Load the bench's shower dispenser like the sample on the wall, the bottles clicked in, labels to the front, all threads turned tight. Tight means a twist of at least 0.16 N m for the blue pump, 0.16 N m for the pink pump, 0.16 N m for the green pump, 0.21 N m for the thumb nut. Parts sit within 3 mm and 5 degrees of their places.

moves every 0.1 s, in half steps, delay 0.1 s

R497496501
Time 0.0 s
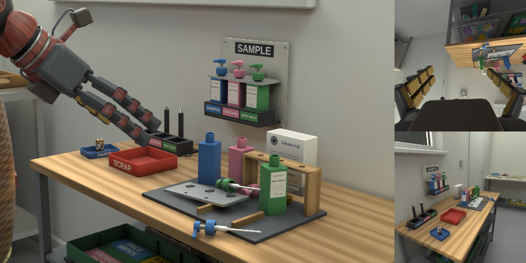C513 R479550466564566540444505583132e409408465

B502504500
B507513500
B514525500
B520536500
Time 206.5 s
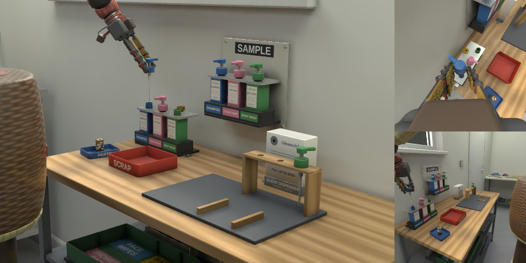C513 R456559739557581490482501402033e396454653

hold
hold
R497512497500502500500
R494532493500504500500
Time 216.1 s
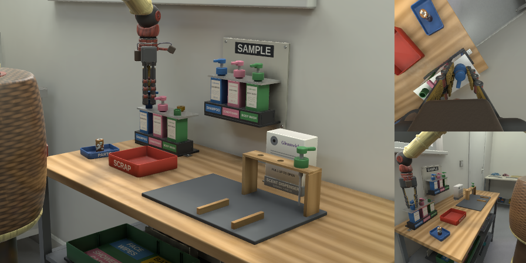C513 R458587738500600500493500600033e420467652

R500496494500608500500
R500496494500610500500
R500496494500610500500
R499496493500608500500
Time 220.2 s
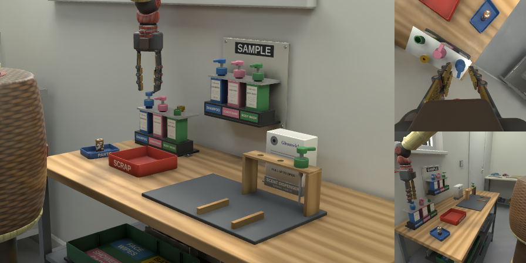C513 R458575737500600500402500518046e419460650

R499498497500410500500
R499496497500396500500
R499496497500392500500
R498496495500390500500
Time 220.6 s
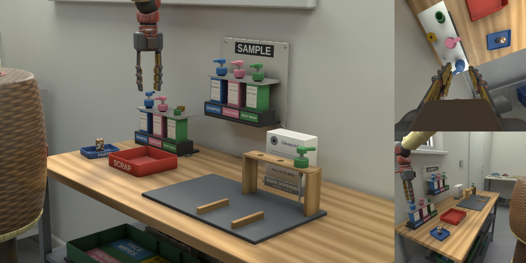C513 R458575738501600500418501442046e418460650

R498494495500390500500
R500494496500390500500
R500496496500390500500
R499496497500390500500
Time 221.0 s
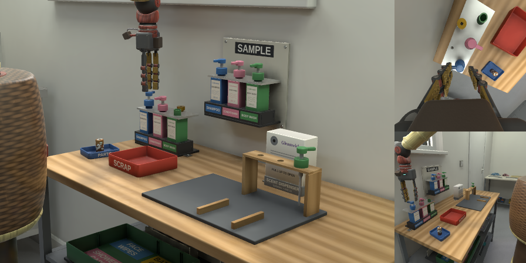C513 R458575737501600500478500403046e418460650

R499496497500392500500
R497494497500392500500
R498496495500390500500
R500494496500390500500
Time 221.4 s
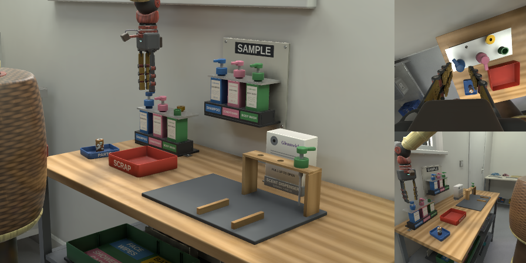C513 R458575738501600500556500417046e418460650

R500496496500390500500
R499496497500390500500
R499496497500392500500
R497496497500392500500
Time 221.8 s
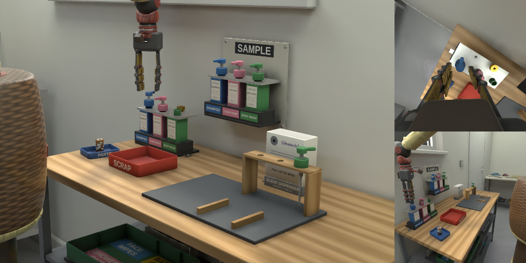C513 R458575738501600500599499486046e418460650

R498494495500390500500
R498494495500390500500
R500496496500390500500
R500498496500390500500
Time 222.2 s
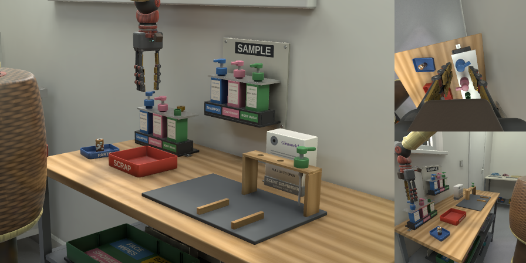C513 R458575737501600500577499563046e418460650

R499496497500392500500
R499494497500392500500
R497494497500390500500
R497496497502400501500
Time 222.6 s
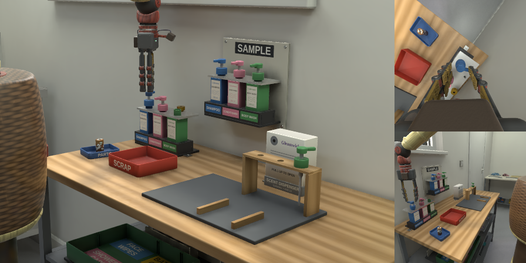C513 R458575737501600500506500600046e418460650

R499496497502422501500
R500512496500450500500
R500540496500478500500
R498554495
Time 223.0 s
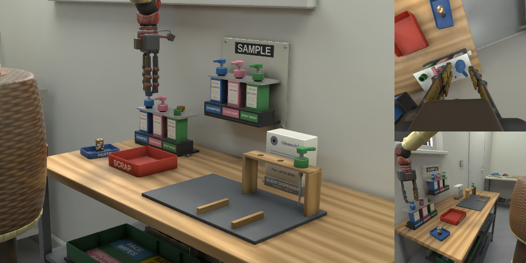C513 R458579738500600500456500590046e419464651

R498546495500500500500
R499524497501500498480
R498508495
hold
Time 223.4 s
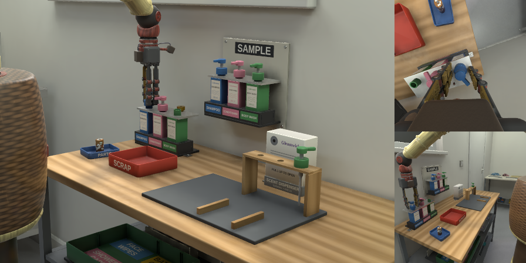C513 R458587738501600500456500590046e419468652

hold
hold
hold
R500498496500514500500
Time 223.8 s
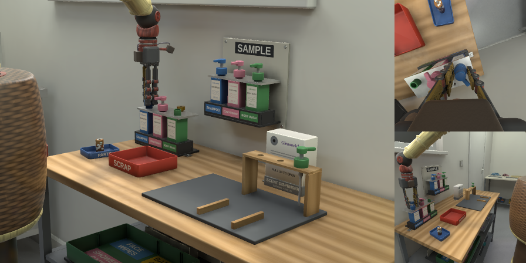C513 R458587738501600500456500590034e419468652

R500498496500538500500
R500498496500566500500
R500498496500590500500
R500498494500604500500
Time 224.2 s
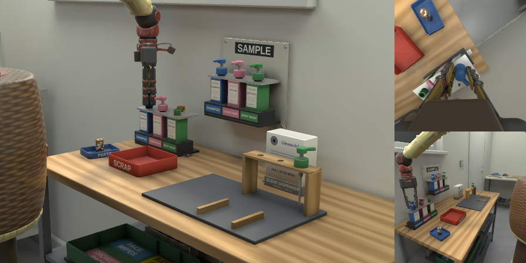C513 R458587738500600500491500600033e419468652

R500498494500610500500
R500498494500610500500
R499498493500610500500
R499498493500610500500
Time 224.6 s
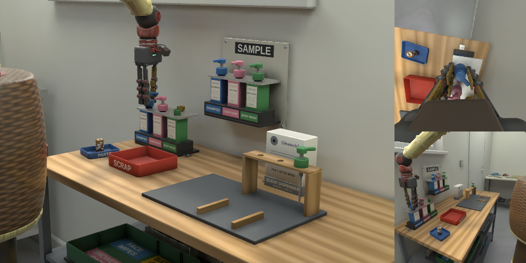C513 R458587738500600501566499575033e419468652

R499498493500610500500
R499498491500610500500
R499498491500610500500
R497498492500610500500
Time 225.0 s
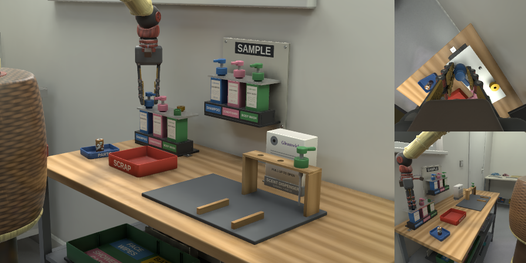C513 R458587738500600501600500502033e419468652

R497498492500610500500
R497498492500610500500
R497498492498610499500
R497498492498610499500
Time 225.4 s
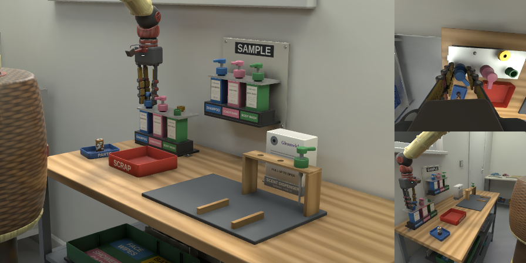C513 R459587738501600501561500421033e419468652

R497498492500610500500
R496498494500610500500
R496498494499610502500
R496498494499610502500
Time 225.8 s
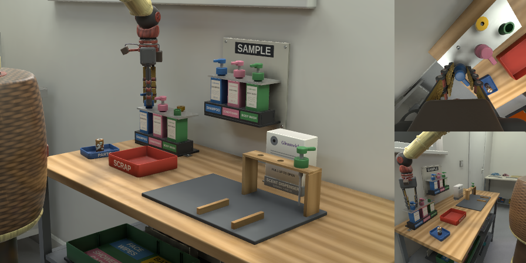C513 R459587738501600501493501400033e419468652

R495498496500610500500
R495498496500610500500
R495498496500610500500
R497498497500608500500
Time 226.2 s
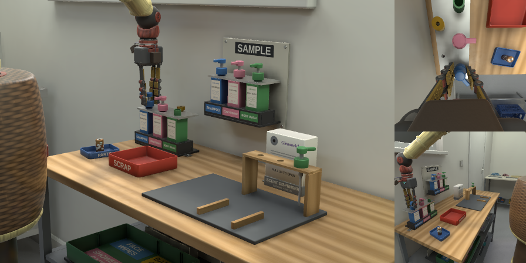C513 R458587737501600500416501446033e419468652

R497498497500608500500
R497498497500598500500
R497498497500580500500
R497498497500552500500
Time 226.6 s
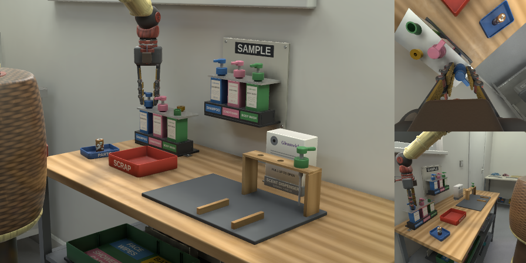C513 R458588737501600500401501515033e419469652

R499498497500522500500
hold
hold
R499498497500500500512
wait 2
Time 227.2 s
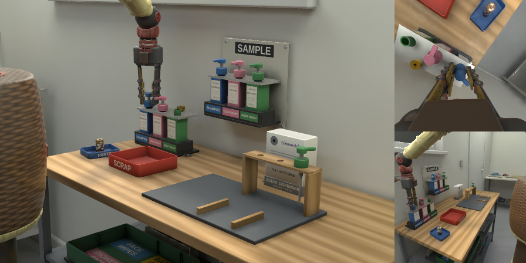C513 R458588737501600500403501525033e419469652

hold
hold
hold
R498490495
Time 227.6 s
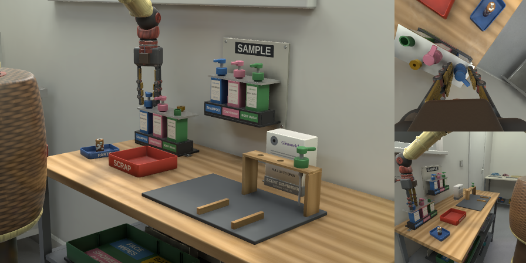C513 R458588738500600500403501525045e419469652

R498474495
R498458495
R499442497
R499440497500496500500
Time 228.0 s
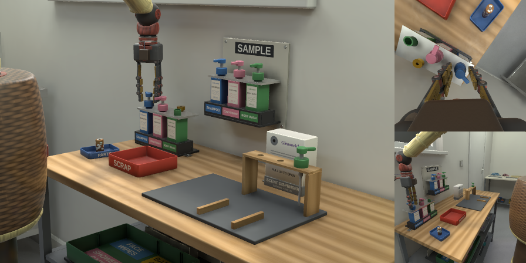C513 R458584737501600500403501525045e419466651

R499458497500474500500
R498486495500446500500
R500498496500418500500
R499496497500398500500
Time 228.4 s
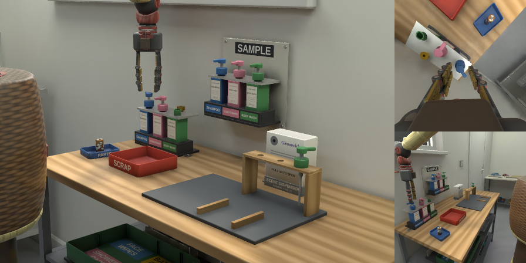C513 R458576737501600500400501496045e418461650

R499494497500390500500
R498494495500388500500
R498494495500386500500
R498496495500386500500
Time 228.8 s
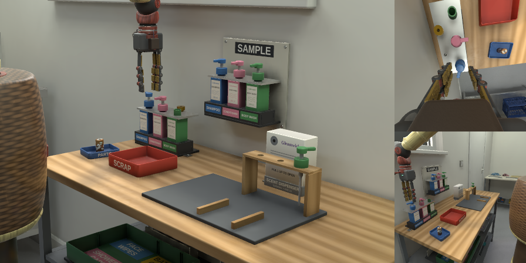C513 R458576738501600500427501431045e418461650

R499496497500388500500
R500496496500388500500
R500496496500388500500
R500496496500388500500
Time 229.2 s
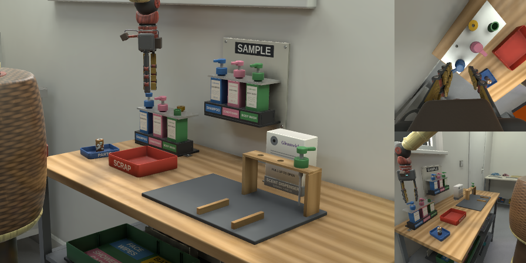C513 R458576737501600501504501400045e418461650

R499496497500386500500
R497496497500386500500
R498496495500388500500
R500496496500392500500
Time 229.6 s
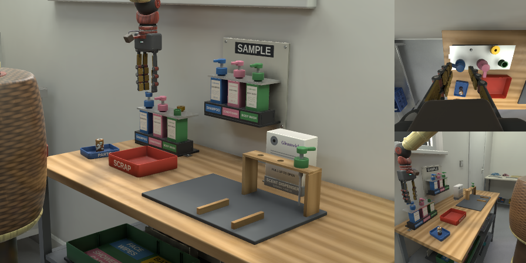C513 R458576738501600501578500438045e418461650

R500496496500408500500
R499500497500432500500
R497524497500462500500
R498550495
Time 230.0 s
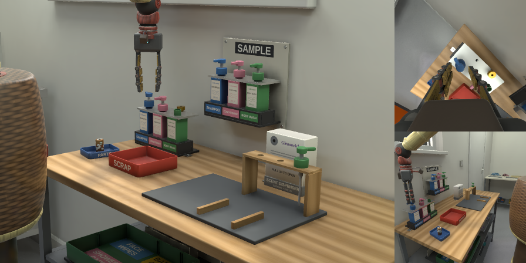C513 R458577738500600501600500505045e419463650

R498552495
R499536497501502498481
R499514497
R498504495
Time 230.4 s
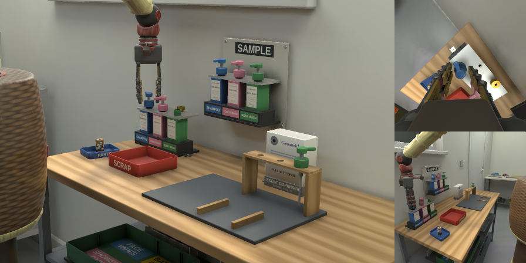C513 R458587738501600500600499506045e419468652

hold
hold
R498496495
R498496495500504500500
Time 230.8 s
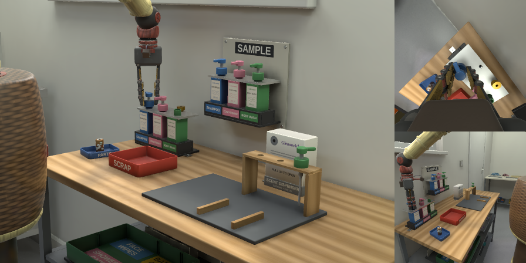C513 R458588738501600501600499506034e419469652

R498496495500526500492
R498496495500552500500
R498496495500580500500
R498496495500602500500
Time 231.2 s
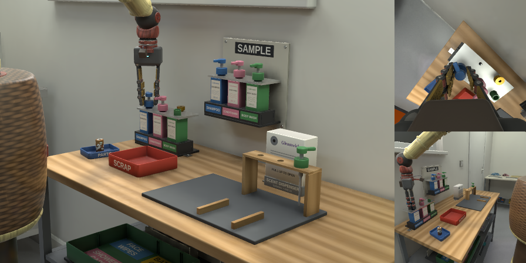C513 R458588738501600500598499479033e419468652

R498496495500612500500
R498496495500612500500
R498496495500612500500
R498496495500614500500
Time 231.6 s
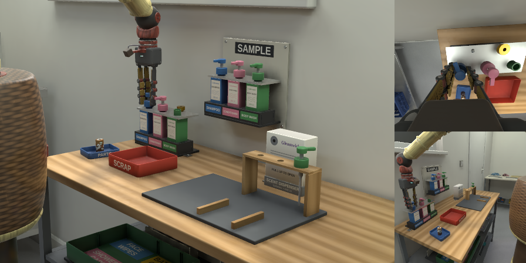C513 R458588738501600500559500419033e419469652

R498496495500614500500
R498496495500612500500
R499496493500612500500
R499496493500614500500
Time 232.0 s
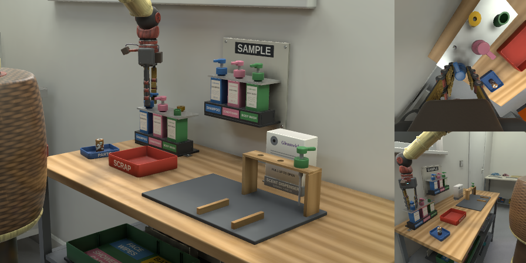C513 R458588738501600500478500402033e419469652

R499496493500614500500
R499496493500612500500
R499496493500612500500
R499496493500610500500
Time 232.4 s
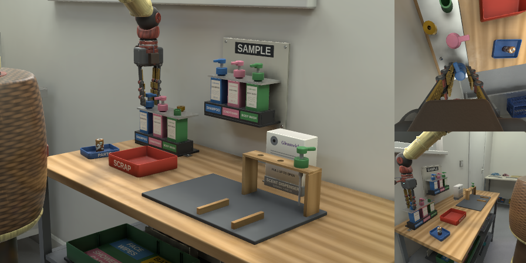C513 R458588738500600500408500462033e419469652

R499496493498592499500
R497496492498568499500
R497496492500538500500
Re505520513
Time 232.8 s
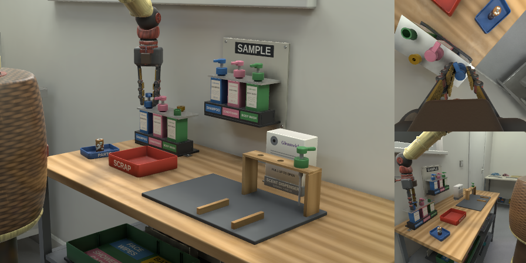C513 R458588738500600500402500518033e419469652

hold
hold
R498496495500500500500
hold
hold
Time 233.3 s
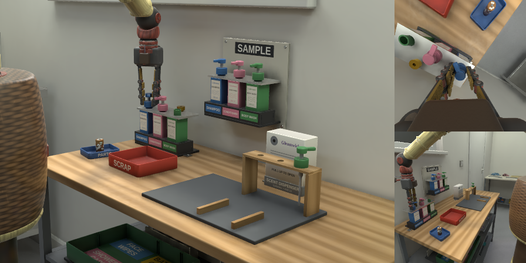C513 R458588738500600501403500525033e419468652

hold
R498496495500500500500
hold
hold
hold
R498496495500498500512
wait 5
